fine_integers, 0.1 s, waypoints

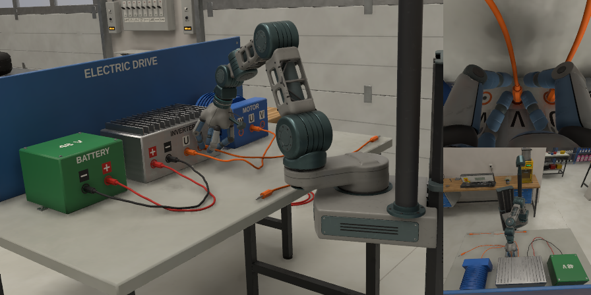R 579 -206 914, 38 -15 -91, 86 42 29, 28, tips 0 -24 154, 27 0 150, 0 22 158, -23 0 158. Base. Camera -110 1549 1431, 33 -90 -27, -94 -33 -6
57871,-20551,91414,14936,22846,1177,2771,0,-2439,15443,2667,0,15049,0,2232,15814,-2309,0,15812,0,0,0

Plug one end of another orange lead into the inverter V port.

56313,-22154,94414,14947,22832,1165,2375,0,-2432,15445,1991,0,14989,0,1832,15714,-2137,0,15740,-4,-1,-1
